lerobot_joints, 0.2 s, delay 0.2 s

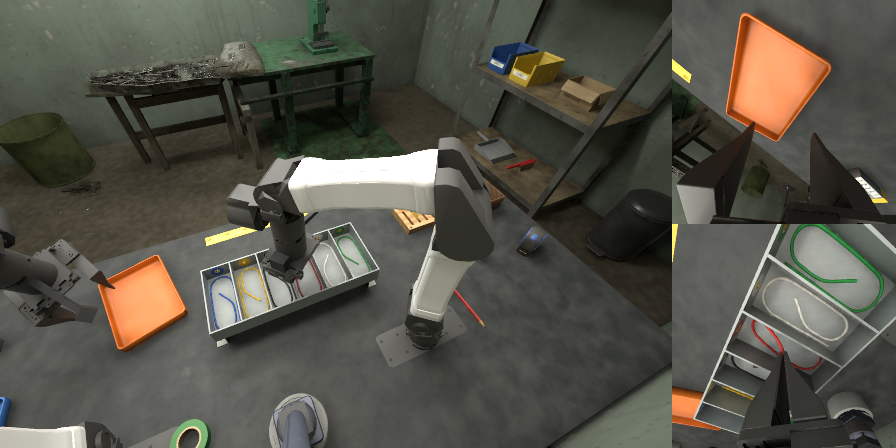R joints 50 1 104 73 90 -82, 273 -113 917, 2 2 -100, -73 -68 -3, 3. L joints -9 -4 112 55 83 24, 346 305 908, 31 -8 -95, -49 84 -23, 72. Camera -88 -31 1443, 61 -26 -75, -39 -92 0
{"right_j1.pos": 50.3, "right_j2.pos": 1.5, "right_j3.pos": 104.1, "right_j4.pos": 72.9, "right_j5.pos": 90.3, "right_j6.pos": -82.5, "right_grip.pos": 4, "left_j1.pos": -8.7, "left_j2.pos": -4.4, "left_j3.pos": 112.4, "left_j4.pos": 55.0, "left_j5.pos": 82.9, "left_j6.pos": 23.8, "left_grip.pos": 96}

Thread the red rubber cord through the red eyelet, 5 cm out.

{"right_j1.pos": 46.4, "right_j2.pos": -0.7, "right_j3.pos": 105.6, "right_j4.pos": 66.2, "right_j5.pos": 88.2, "right_j6.pos": -50.5, "right_grip.pos": 0, "left_j1.pos": -3.1, "left_j2.pos": -6.2, "left_j3.pos": 113.4, "left_j4.pos": 53.9, "left_j5.pos": 79.5, "left_j6.pos": 26.4, "left_grip.pos": 66}
